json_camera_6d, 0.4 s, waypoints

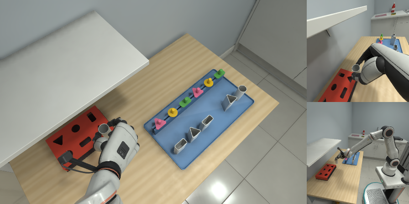R -165 95 671, -51 -9 86, 68 -65 34, 18, tips 21 37 177, 21 91 178, 9 62 97, -14 58 87, -31 57 79. Base. Camera 839, -2 -46 -89
{"arm": {"position": [-0.165, 0.095, 0.671], "rotation": [-0.531, -0.753, -0.389, 0.680, -0.652, 0.336], "gripper": 0.018, "thumb": [0.021, 0.037, 0.177], "index": [0.021, 0.091, 0.178], "middle": [0.009, 0.062, 0.097], "ring": [-0.014, 0.058, 0.087], "little": [-0.031, 0.057, 0.079]}, "base": [0.000, 0.000, 0.000]}

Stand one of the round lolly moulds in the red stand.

{"arm": {"position": [-0.319, 0.149, 0.686], "rotation": [-0.685, -0.535, -0.495, 0.325, -0.832, 0.449], "gripper": 0.003, "thumb": [0.021, 0.042, 0.176], "index": [0.022, 0.087, 0.177], "middle": [0.009, 0.062, 0.098], "ring": [-0.014, 0.057, 0.087], "little": [-0.030, 0.057, 0.079]}, "base": [0.000, 0.000, 0.000]}
